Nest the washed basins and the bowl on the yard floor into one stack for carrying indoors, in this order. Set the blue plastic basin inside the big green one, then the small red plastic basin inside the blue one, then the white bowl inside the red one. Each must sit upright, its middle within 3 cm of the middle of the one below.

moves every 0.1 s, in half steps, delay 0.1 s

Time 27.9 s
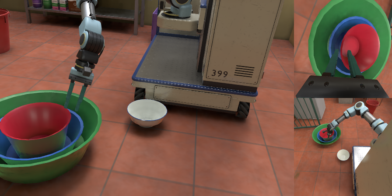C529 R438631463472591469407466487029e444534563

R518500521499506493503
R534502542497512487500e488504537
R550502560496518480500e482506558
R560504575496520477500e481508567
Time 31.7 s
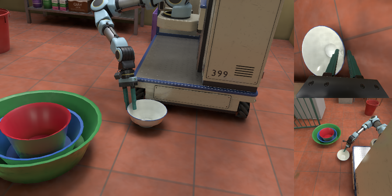C529 R491663519516590460417534544023e444575620

hold
hold
hold
hold
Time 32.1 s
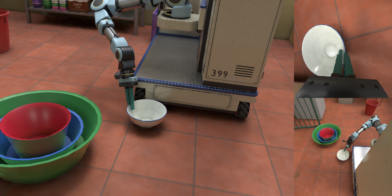C529 R491663519516590460417535544004e444575620

R498494501
R498482501
R496456495500502500500
R488430492500506500500
R477410488502510499500e489442502
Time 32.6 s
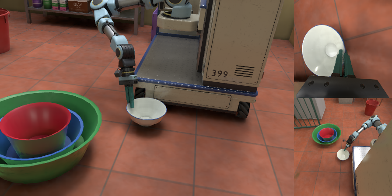C529 R490659519515591460417533545003e443572620

R467402481500512500500e487432501
R455402476500516500500e489428496
R444408469500518500500e492432491
R434416464501520502500
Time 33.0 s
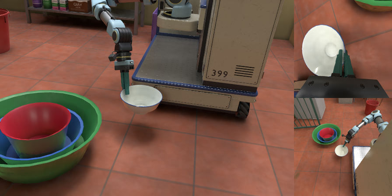C529 R483639515510591461421532553003e441557619

R428426460501520502500
R421436458501520502500
R415444455501522502500e497466476
R411454453501522502500e498478470
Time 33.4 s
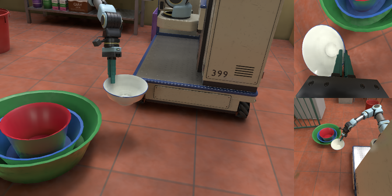C529 R467624507503592462429529565003e439544615

R408462453501522502500e496482471
R406468450500522503500e497484463
R404478451500524503500e497488457
R404484451501524502500e497496454
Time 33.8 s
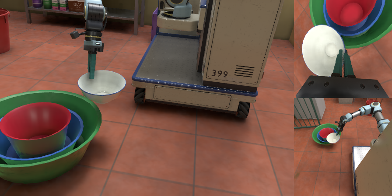C529 R445615495495593464442526577003e438538604

R403486449503522503500e498502449
R401494451501522504500
R403500449501524504500
R405514452501524504500
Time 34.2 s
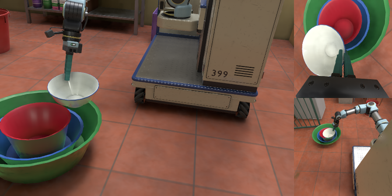C529 R426614486488594468455523586003e438538594

R410528454501524504500
R422548462500522503500
R444562472500520503500
R466562485500514503500
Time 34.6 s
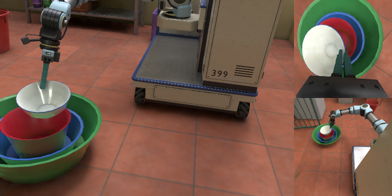C529 R407620476481594473471521593003e439543579

R486546493500506503500
R497524500498502501500
R500508500
hold
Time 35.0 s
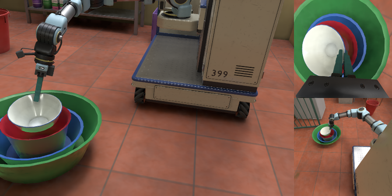C529 R402631474478594476477519595003e441549573

hold
hold
R498508501
R497522503
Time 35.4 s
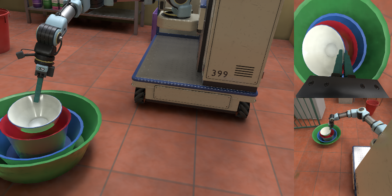C529 R402632474478594476477519595003e441550573

R495542504e500534497
R494554502e503542497
R495560504e503542492
R498556501e505536490
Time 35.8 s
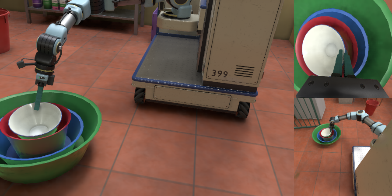C529 R401642475478594476477519595003e441556572

R501550502e505534490
R502540499e505528493
R500530500e502522493
R500522500e502518496
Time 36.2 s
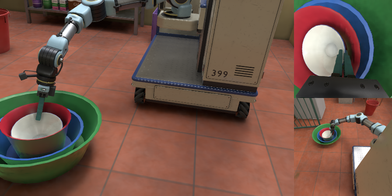C529 R401653475478594476477519595003e443563570

Re502510499
R501498502
R501496502
hold
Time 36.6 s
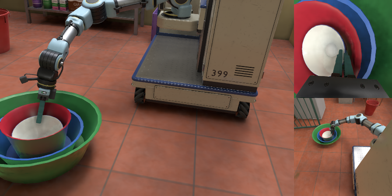C529 R401656475478594475477520595003e443565570

R500496500500500500500
hold
R500496497
R500496494
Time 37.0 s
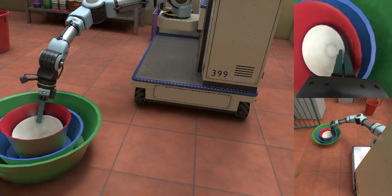C529 R401656475478594476477519595003e443565570

R502498493500500500510
hold
hold
hold
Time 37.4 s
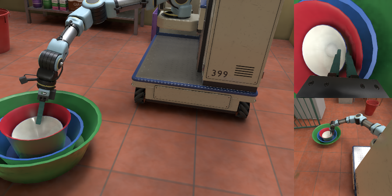C529 R401656474478594476477519595014e443565569

R501492502
R505482503
R508464506
R512444511
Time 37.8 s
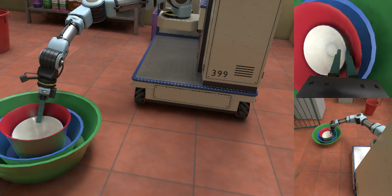C529 R402653474478594476477519595014e443564570

R516428515
R520420517
R524420521e488450535
R531420526
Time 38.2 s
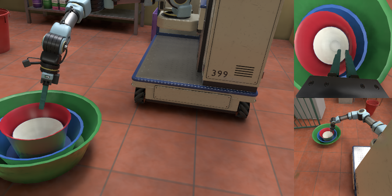C529 R406636478477594475477519595013e440551578

R540422534500500500540
R547424541500500500540
R549428544502500499540e496452554
R547436541502500499540
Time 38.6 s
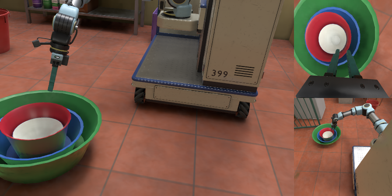C529 R414622486477594475477519595028e438542586

R537452534502500499540
R524466521502500499539
R513480512
hold
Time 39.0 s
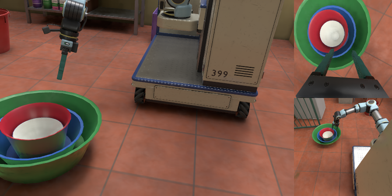C529 R422612492477594476477519595064e438534594

hold
hold
hold
hold
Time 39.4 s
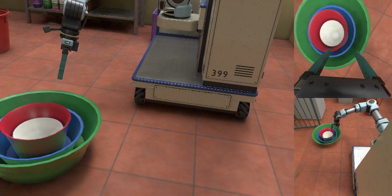C529 R422612492477594476477519596080e439533595

hold
hold
hold
hold
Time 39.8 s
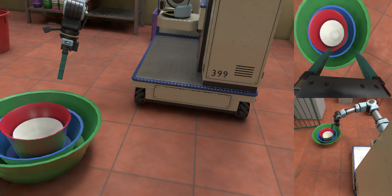C529 R422612492477594476477519596080e439533595

hold
hold
hold
hold
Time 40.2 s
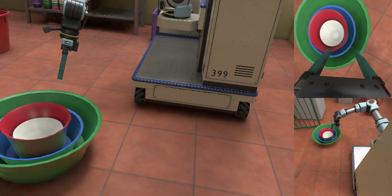C529 R422612492477594476477519596080e439533595

done
